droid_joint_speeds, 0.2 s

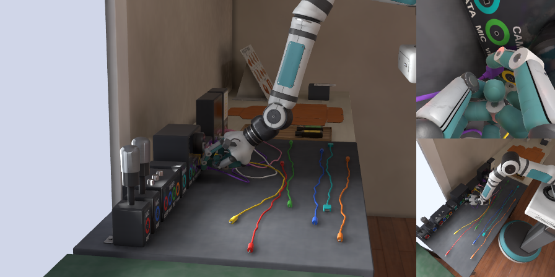R joints -27 69 95 41 -37 58, 698 212 35, 77 -5 -64, 13 -96 24, 24, tips 0 22 116, 18 -10 146, 3 15 142, 18 -13 96, 23 8 74. Torso joints 813. Base. Camera 360 1984 519, 19 -96 -21, -98 -19 0

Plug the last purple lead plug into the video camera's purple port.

[0.00, 0.00, 0.01, 0.00, -0.01, 0.01, 0.83, 0.000, 0.000, 0.000, 0.000, 0.000, 0.000, 0.000, 0.000, 0.000, 0.000, 0.000, 0.000, 0.000, 0.000, 0.000, 0.000, 0.000, 0.000, 0.00]
